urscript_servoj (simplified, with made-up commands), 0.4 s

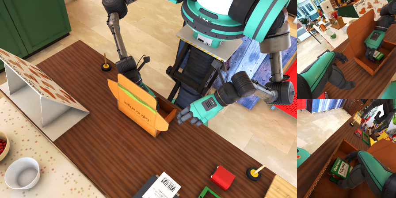R joints 67 36 -83 92 95 -52 -42, 445 -10 939, 0 2 -100, 4 100 1, 72, tips 15 3 124, 24 90 126, 7 90 125, -10 40 63, -21 39 57. L joints 18 38 -7 123 57 -87 16, 436 180 1063, -10 -24 -97, -93 36 1, 72, tips 15 -3 124, 24 -90 126, 6 -90 125, -10 -40 66, -21 -39 59. Torso joints 359. Base. Camera 913 310 1750, -50 -34 -80, -63 78 6
right: servoj([1.1734, 0.6326, -1.4491, 1.6049, 1.6498, -0.9139, -0.7247])
right: rq_move(64)
right: set_thumb([0.015, 0.003, 0.124])
right: set_index([0.024, 0.090, 0.126])
right: set_middle([0.007, 0.090, 0.125])
right: set_ring([-0.010, 0.040, 0.063])
right: set_little([-0.021, 0.039, 0.057])
left: servoj([0.3223, 0.6638, -0.1146, 2.1403, 0.9880, -1.5261, 0.2818])
left: rq_move(63)
left: set_thumb([0.015, -0.003, 0.124])
left: set_index([0.024, -0.090, 0.126])
left: set_middle([0.006, -0.090, 0.125])
left: set_ring([-0.010, -0.040, 0.066])
left: set_little([-0.021, -0.039, 0.059])
set_torso([0.359])
set_base([0.000, 0.000, 0.0000])

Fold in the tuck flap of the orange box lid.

right: servoj([1.1668, 0.6402, -1.4381, 1.6072, 1.6659, -0.9092, -0.7403])
right: rq_move(69)
right: set_thumb([0.015, 0.006, 0.124])
right: set_ring([-0.010, 0.040, 0.065])
right: set_little([-0.021, 0.039, 0.059])
left: servoj([0.3819, 0.6570, -0.1480, 2.1328, 0.9603, -1.5600, 0.3261])
left: rq_move(59)
left: set_thumb([0.015, -0.002, 0.124])
left: set_index([0.024, -0.092, 0.126])
left: set_middle([0.006, -0.091, 0.125])
set_base([0.000, 0.000, 0.0001])
